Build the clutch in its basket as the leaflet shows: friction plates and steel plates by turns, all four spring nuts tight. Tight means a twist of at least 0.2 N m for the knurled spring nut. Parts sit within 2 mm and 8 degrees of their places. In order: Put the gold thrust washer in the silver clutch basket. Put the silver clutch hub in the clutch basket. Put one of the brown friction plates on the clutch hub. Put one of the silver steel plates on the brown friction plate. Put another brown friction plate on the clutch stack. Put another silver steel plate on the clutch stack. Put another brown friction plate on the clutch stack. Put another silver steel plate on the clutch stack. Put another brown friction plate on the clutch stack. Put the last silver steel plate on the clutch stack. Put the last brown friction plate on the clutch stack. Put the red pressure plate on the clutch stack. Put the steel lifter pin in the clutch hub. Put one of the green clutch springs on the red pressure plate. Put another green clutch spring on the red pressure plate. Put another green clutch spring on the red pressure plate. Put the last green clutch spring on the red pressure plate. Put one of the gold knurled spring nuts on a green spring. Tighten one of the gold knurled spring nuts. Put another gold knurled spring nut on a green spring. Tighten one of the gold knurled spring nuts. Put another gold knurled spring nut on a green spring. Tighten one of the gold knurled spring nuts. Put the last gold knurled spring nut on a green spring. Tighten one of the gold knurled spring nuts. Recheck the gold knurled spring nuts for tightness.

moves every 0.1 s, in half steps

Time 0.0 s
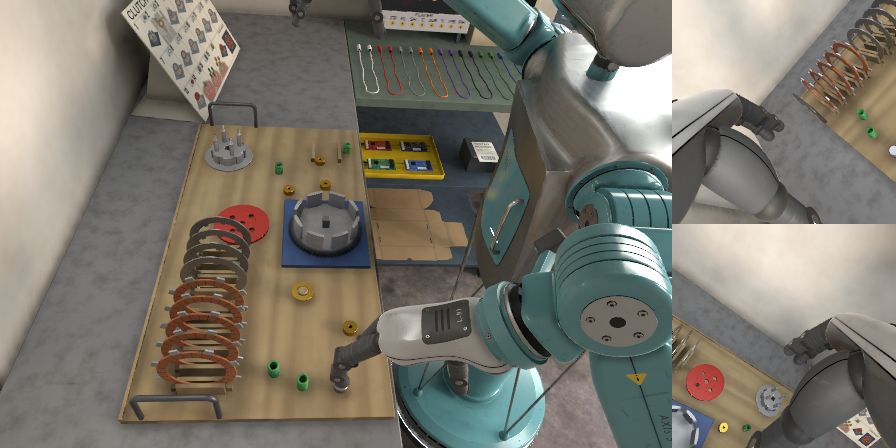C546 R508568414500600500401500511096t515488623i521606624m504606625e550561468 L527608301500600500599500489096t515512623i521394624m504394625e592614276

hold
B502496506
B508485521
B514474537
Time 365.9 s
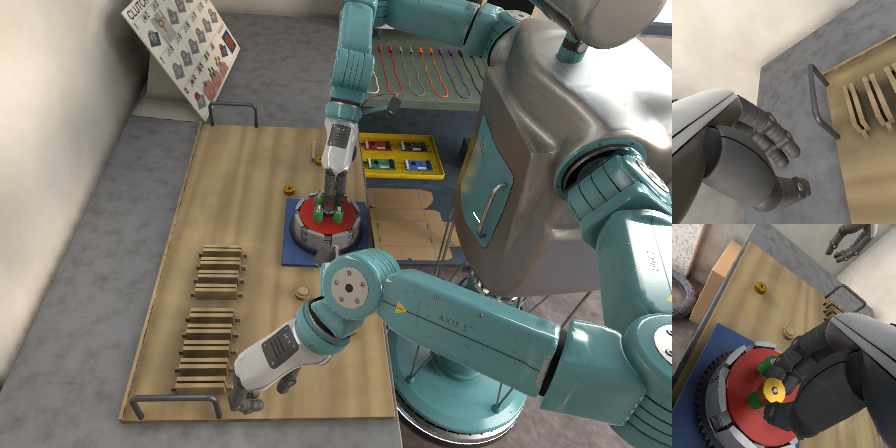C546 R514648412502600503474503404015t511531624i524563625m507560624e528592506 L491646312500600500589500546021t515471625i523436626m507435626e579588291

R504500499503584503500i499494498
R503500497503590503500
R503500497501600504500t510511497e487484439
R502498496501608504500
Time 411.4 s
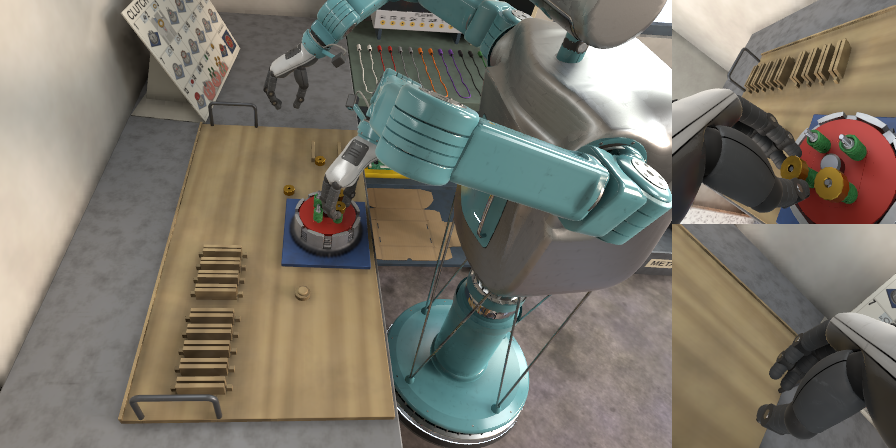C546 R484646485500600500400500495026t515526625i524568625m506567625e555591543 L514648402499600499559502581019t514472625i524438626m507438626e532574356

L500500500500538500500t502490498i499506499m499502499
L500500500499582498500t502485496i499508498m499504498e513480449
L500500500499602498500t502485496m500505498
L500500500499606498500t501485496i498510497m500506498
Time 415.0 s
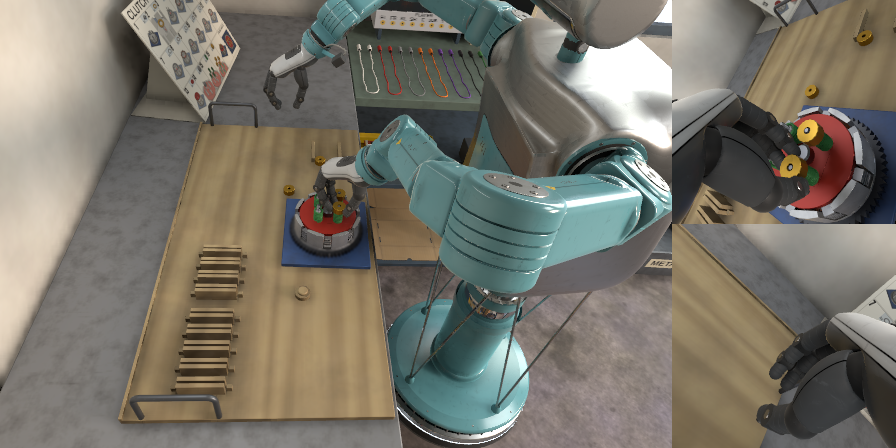C546 R484646484500600500400500495026t515526625i524568625m506567625e555591543 L514648402499600499582500443018t515470624i524436625m506437625e545574321

L500500500500464500500t500501500i500499500m500499500
L500500500500418500500t500502500i500498500m500498500e466496560
L500500500501396502500t500502500i500498500m500498500e458492588
L500502500501392502500t500502500i500498500
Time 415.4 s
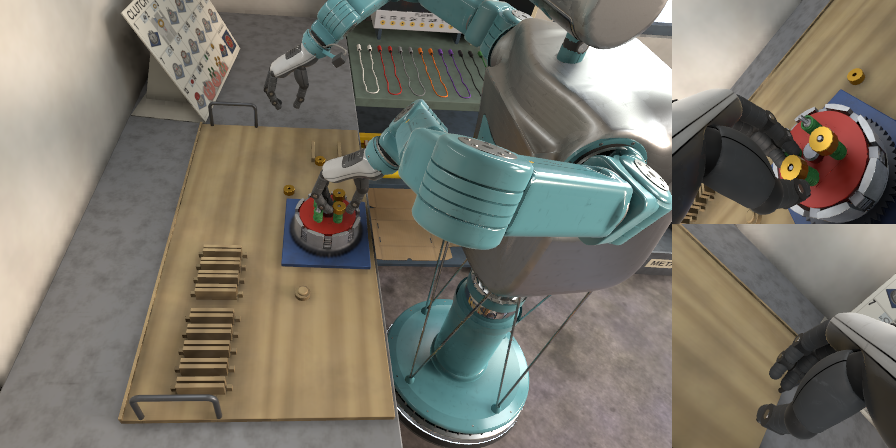C546 R485646485500600500400500495026t515526625i524568625m506567625e555591543 L514648403499600499600501498023t515473625i524434625m507435625e539572332

L500502500501394502500i500499500m500499500e465500600
L500500500500394503500t500496500i500503500m500503500
L500500500498394501500t500494500i500505500m500505500e479510589
L500502500500400500500t501497500i500505500m500505500
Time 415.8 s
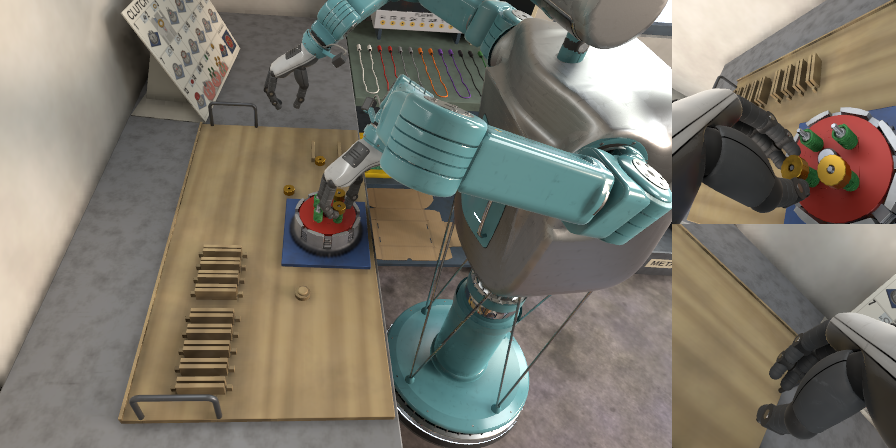C546 R485646484500600500400500495026t515526625i524568625m506567625e555591543 L515648402499600499579502562020t514471625i524436625m507437625e533574351

L498500501500434500500t501500500i500501500m500505500
L500500500500480500500t502493498i499502499m500502499
L500502500499538498500t503487497i499504499m500503498
L500502500499582498500t503485496i499505498m499504497e512482452
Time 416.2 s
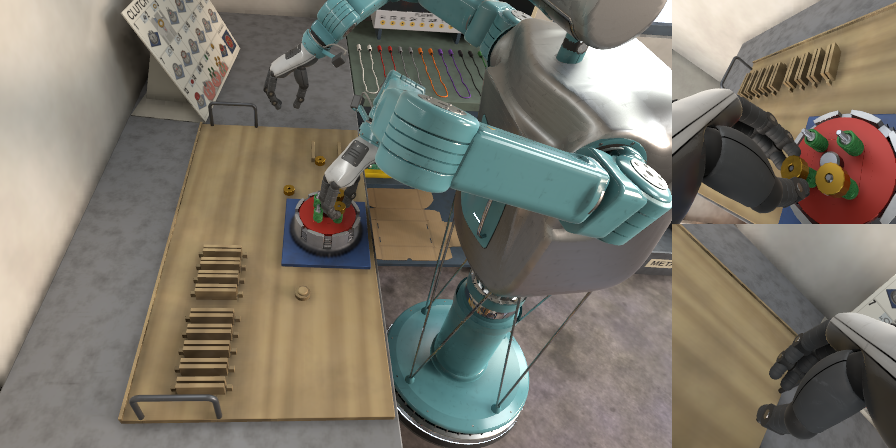C546 R485646484500600500400500495026t515526625i524568625m506567625e555591543 L514648403499600499573502568018t515470625i524437625m507438625e532575354

L500500500499602498500t502488497i499504499
L500500500499606498500t501488496i499505498
L500500500499606498500t500487496i499507498m500505498e530496404
L500500500499604498500
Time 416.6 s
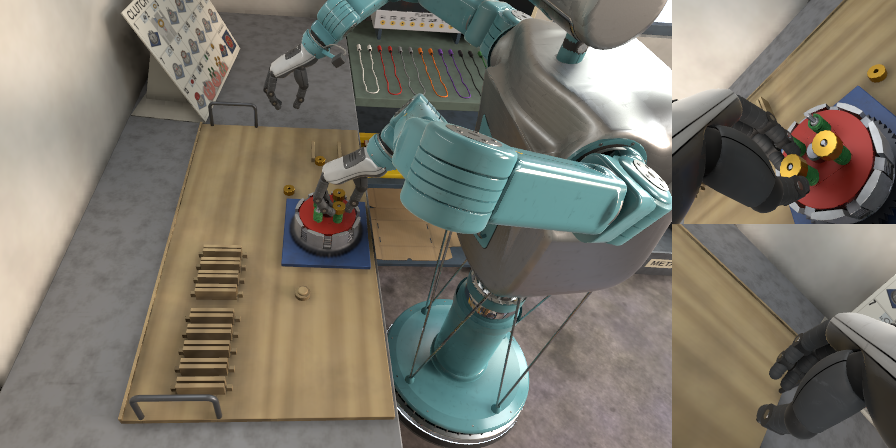C546 R485646484500600500400500495026t515526625i524568625m506567625e555591543 L514648402499600498600501497017t515469624i524437625m506438625e537572337

L500498500499604498500e542508405
L500498500502600499500t500490498i499505499m500504499
L500498500502566499500t500497499i500502499m500501499
L500500500500526500500t500501500i500499500m500499500
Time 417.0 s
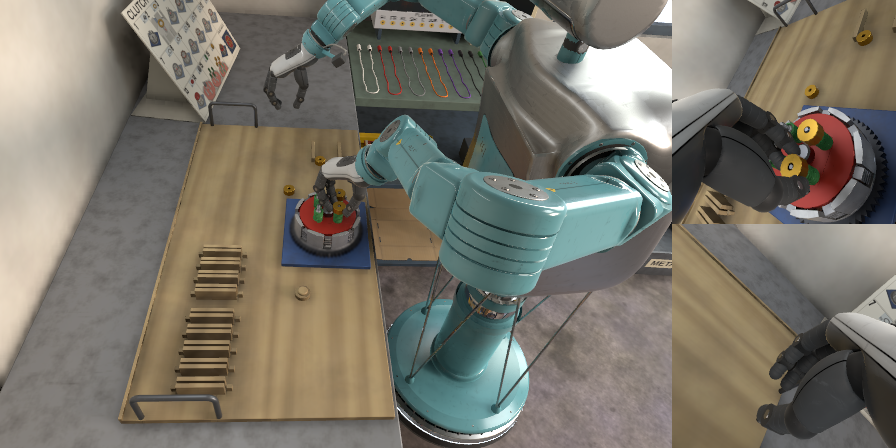C546 R485646484500600500400500495026t515526625i524568625m506567625e555591543 L514648402499600498582500442018t516470624i524436625m506438625e545574321

L500500503500506500500t500502500i500499500e503492500
Lt500502500i500498500m500498500
Li500498500m500498500
hold
